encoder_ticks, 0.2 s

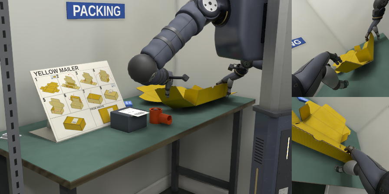R joints 0 43 -28 118 16 -62 35, 441 -224 64, 1 1 -100, 99 15 1, 68, tips 23 44 125, 21 130 107, 4 124 114, -13 131 104, -31 125 83. L joints -24 55 -20 128 -8 -8 44, 391 170 143, 48 -35 -81, -65 48 -59, 62, tips 15 -8 124, 24 -85 125, 6 -86 125, -10 -40 66, -22 -39 59. Torso joints 761. Base. Camera -991 974 486, 87 -43 -23, -44 -90 0
2051,2534,1725,3393,2235,1345,2448,68,23,44,125,21,130,107,4,124,114,-13,131,104,-31,125,83,1772,2672,1818,3499,1957,1953,2549,62,15,-8,124,24,-85,125,6,-86,125,-10,-40,66,-22,-39,59,761,0,0,2048

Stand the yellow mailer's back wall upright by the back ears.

2052,2532,1724,3390,2235,1346,2448,68,23,44,125,21,130,107,4,123,114,-13,131,104,-30,125,83,1712,2517,1867,3410,1886,2054,2503,63,15,-9,124,24,-85,125,6,-86,125,-10,-41,66,-22,-39,60,761,0,0,2048
